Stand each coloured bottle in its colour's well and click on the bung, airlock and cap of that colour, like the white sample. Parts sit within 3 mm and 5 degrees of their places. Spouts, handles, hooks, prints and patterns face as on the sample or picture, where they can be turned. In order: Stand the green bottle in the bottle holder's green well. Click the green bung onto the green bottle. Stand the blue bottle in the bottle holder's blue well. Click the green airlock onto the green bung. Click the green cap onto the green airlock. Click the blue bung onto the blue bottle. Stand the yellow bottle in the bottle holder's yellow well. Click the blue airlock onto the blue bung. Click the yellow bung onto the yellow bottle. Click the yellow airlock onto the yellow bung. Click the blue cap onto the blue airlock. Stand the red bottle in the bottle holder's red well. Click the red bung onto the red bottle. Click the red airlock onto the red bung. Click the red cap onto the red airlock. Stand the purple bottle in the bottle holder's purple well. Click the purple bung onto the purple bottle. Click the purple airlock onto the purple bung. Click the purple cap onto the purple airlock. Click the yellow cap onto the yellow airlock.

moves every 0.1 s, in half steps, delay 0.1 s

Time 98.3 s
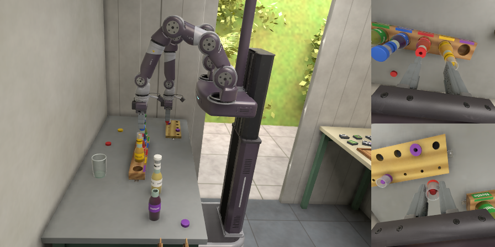C523 R484656632500600500506500400025e493528631 L459634547500600501506501400046e493515543

R468440413 L523494402
R469440412500500500500 L524494399
R469440412 L525496398
R467440411 L524496399
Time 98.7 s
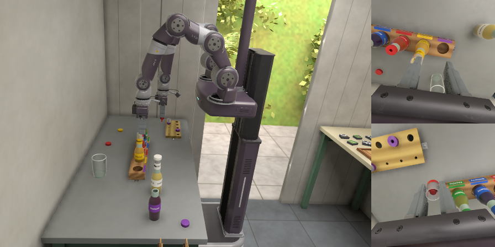C523 R477643614500600501506501400025e499519619 L463633526500600501506501400046e496514529

R467440411 L521496412
R467440411500500500500 L515498435
R467442411 L511498460
R466446410 L505498484
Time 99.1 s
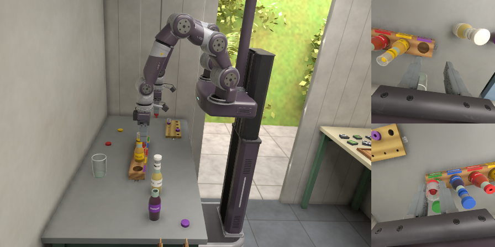C523 R470630594499600501506501400025e502514611 L467632509500600501506501400046e499514521

R465460408
R464482402
R465506403
R467532411
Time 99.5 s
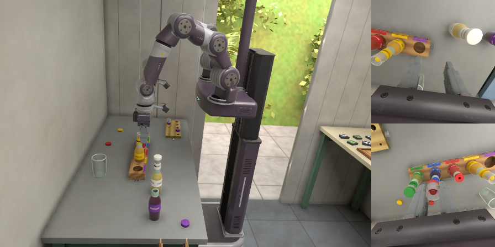C523 R462624574500600501506501400025e500519601 L467632508500600500506500400046e499514520

R473544428
R483542450
R490530473 L504498503
R497514490
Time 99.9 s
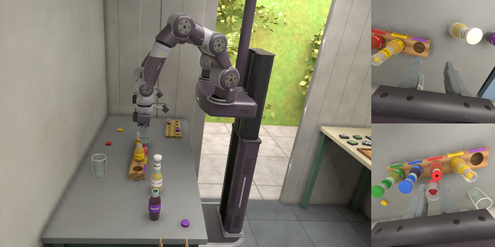C523 R457632559501600501506501400025e495530593 L467632508500600500506500400046e499514521

hold
hold
hold
hold
hold
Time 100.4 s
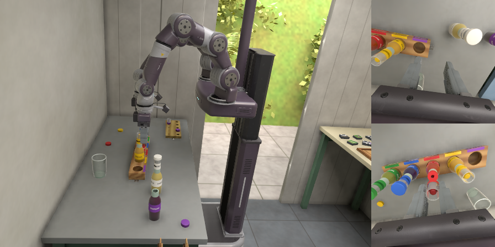C523 R456633559500600500506500400025e495530593 L467632508500600500506500400046e499514520

R503498505 L502498504
hold
R502498504
L502498504
hold
R501500502
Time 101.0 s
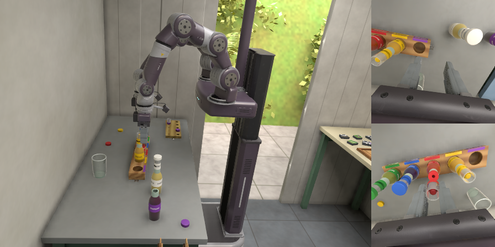C523 R456633559500600500506500400025e495530593 L467632508500600500506500400046e499514521

R501516502
R502534504
R502540504
R501536502
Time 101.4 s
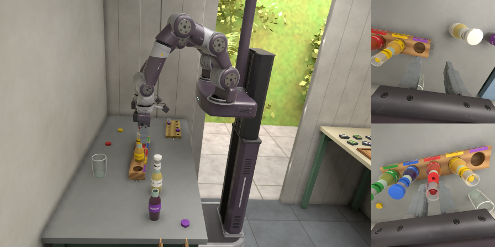C523 R456639559500600500506500400025e494534592 L467632508500600500506500400046e499514521

R503530501
R504528503
R502528504
R502532504 L501498502
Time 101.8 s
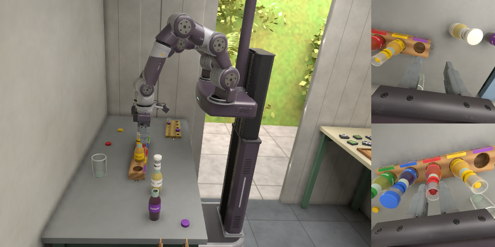C523 R456644559500600500506500400025e493538591 L468632508500600500506500400046e499514521

R502536504
R502534504
R502518504
R502500504
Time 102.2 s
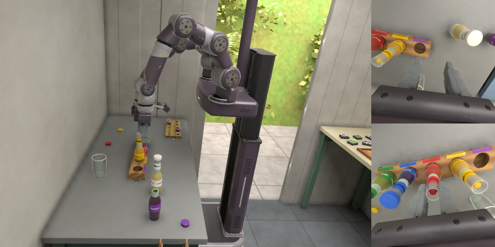C523 R456644559500600499506499400025e493538591 L468632508500600500506500400046e498514521

R502496504
hold
hold
hold
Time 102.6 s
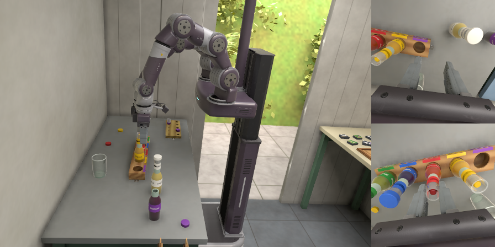C523 R456644559500600500506500400025e493538591 L467632508500600500506500400046e499514521

hold
hold
R501496502500500500525
hold
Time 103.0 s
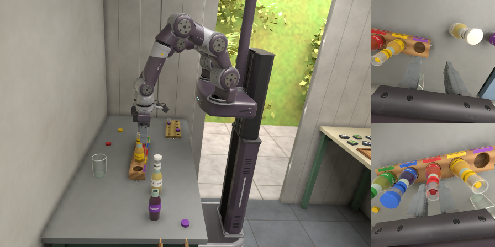C523 R456644559500600500506500400037e493537591 L467632508500600500506500400046e499514521

hold
hold
R502488504
R502466504
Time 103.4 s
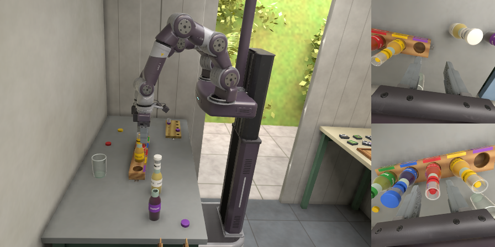C523 R456642559500600500506500400050e493537591 L467632508500600500506500400046e499514521

R497452511
R489454526
R480462547
R470474568
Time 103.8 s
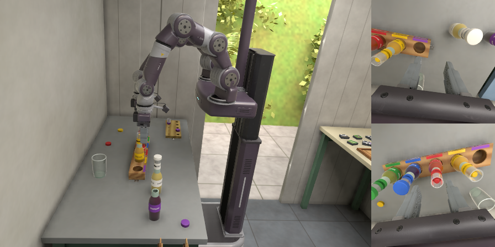C523 R454633564500600500506500400050e493529596 L467632508500600500506500400046e499514521

R468482571
R475488556
R486494534
R494498514
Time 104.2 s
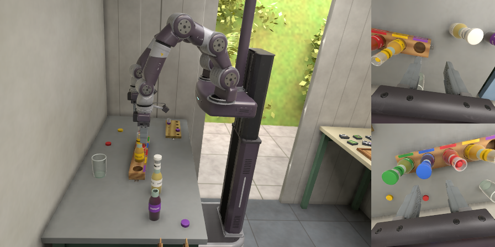C523 R448631576500600500506500400050e491527603 L467632508500600500506500400046e499514521

R500498504
hold
hold
B501503500
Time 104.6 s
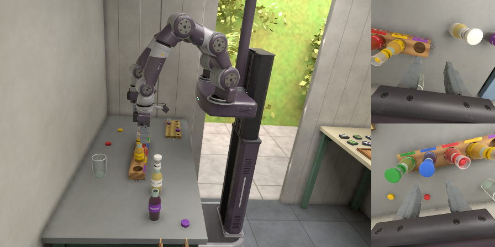C523 R448631576500600500506500400050e491527603 L467632508500600500506500400046e499514521

B506511500
B512524499
B519537499
B523546499
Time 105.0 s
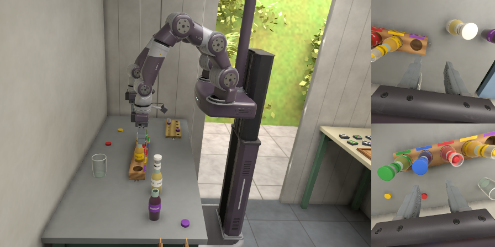C523 R444631569500600499506499400050e487527593 L463632500500600500506500400046e494514511

B526551499
B526552499
B524549499
B520541499
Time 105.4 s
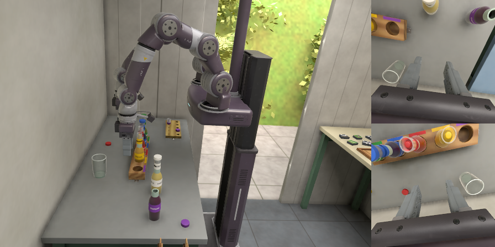C523 R434631544500600500506500400050e477527571 L453633476500600501506501400046e485514489

B515530499
B509517499
hold
hold
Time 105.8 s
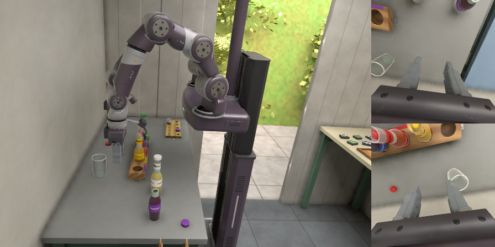C523 R430631536500600500505500400050e474526563 L449633467500600501505501400046e481513480

hold
hold
hold
hold
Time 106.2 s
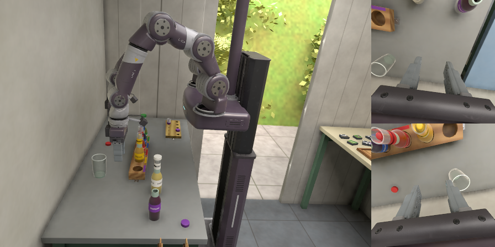C523 R430631537500600500505500400050e473527563 L449632468500600500505500400046e481514480

hold
hold
hold
hold
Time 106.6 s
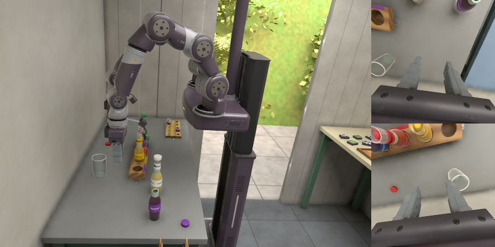C523 R430631537500600500505500400050e473527563 L449632468500600500505500400046e481514480

R493516522 L522508491
R480534544 L546518480
R472550567 L566528472
R470560579 L580534467
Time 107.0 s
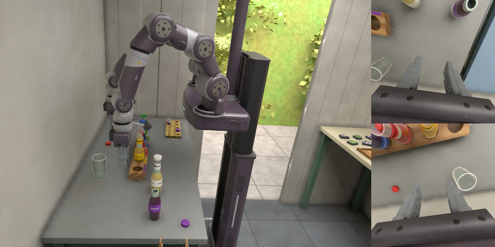C523 R426638545500600500505500400050e469531566 L458636464500600501505501400046e483515476

R466566586 L587538463
R464568587 L590538464
R464568585500498500500 L589536462
R465566584 L583534465500498500500
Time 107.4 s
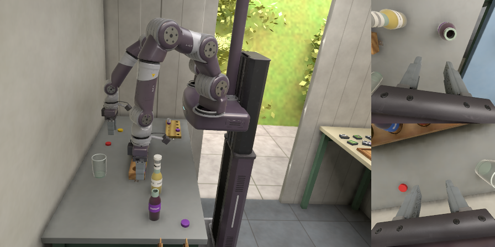C523 R418652562501600500506500400050e460543575 L476645456500600500505500400046e488519465

R466566586 L566528474
R464566587 L545518483
R464566585 L523508492
R466564581 L509502500
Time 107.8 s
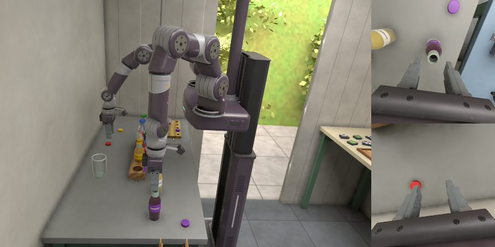C523 R410667580501600500506500400050e454557586 L486649451500600500506500400046e493523458

R475550563
R482534543
R493514524
hold
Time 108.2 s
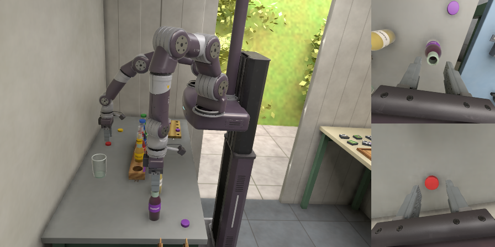C523 R406675590501600500506500400050e452567592 L486650451500600500506500400046e494523458

R501498502
hold
hold
R498520501
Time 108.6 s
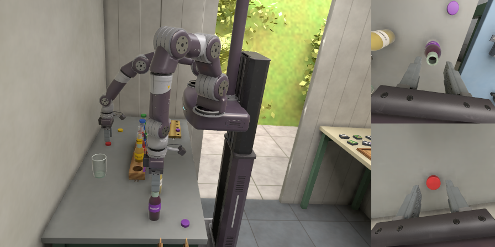C523 R405675590500600500506500400050e452567592 L486650451500600500506500400046e494523459

R498542501
R503542501
R500526500
R503512501 Le500502504
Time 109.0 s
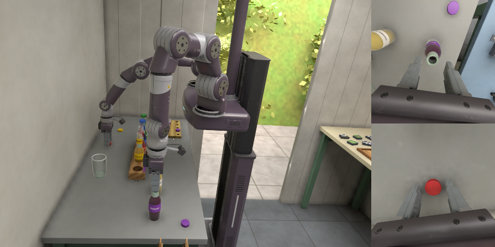C523 R405683590501600500506500400050e452576592 L486650451500600500506500400046e494523459

L503498501
hold
hold
R501500502500500500460
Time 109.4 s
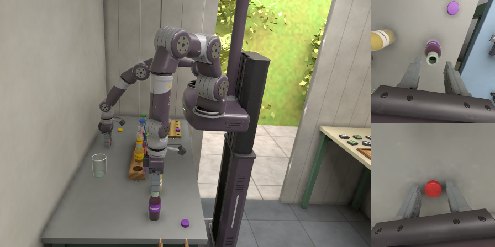C523 R405683590500600500506500400050e452576592 L486649451500600500506500400046e494523459

R500500500500500500460
R503498501498500501460
R503498501
R503494501500500500500
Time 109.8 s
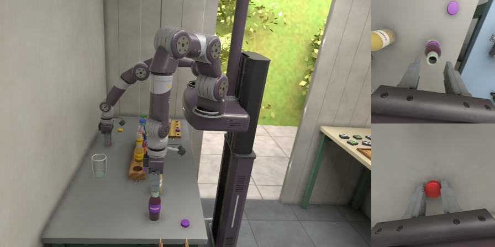C523 R405683590500600500506500400031e452576592 L486649451500600500506500400046e494523459

R505472497
R512444493
R530422484
R545408474
